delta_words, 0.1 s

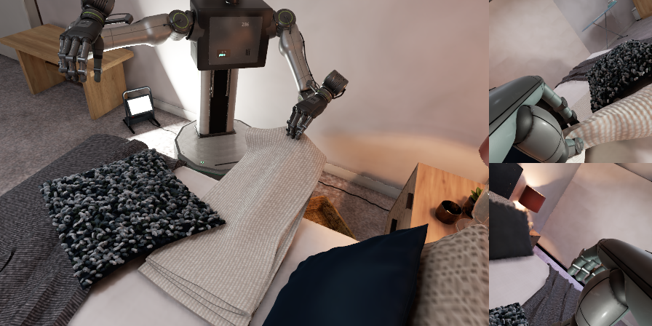R -395 478 872, 1 89 -46, -7 -46 -89, 81, tips 18 6 148, 25 105 149, 5 105 149, -14 106 145, -32 105 130. L 255 719 1020, -25 93 -28, 68 37 63, 10, tips 19 -37 148, 26 -66 150, 5 -65 151, -15 -60 146, -33 -106 130. Camera 1572, 7 66 75, 100 -10 0

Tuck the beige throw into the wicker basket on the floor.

R right 0 open 1t500500500m500500500r500500500l500502499 L right 49 up 45 away 15 tipnear 4 cw 2 tipright 3 close 10t502468488i498519492m501514493r501506497l501500500
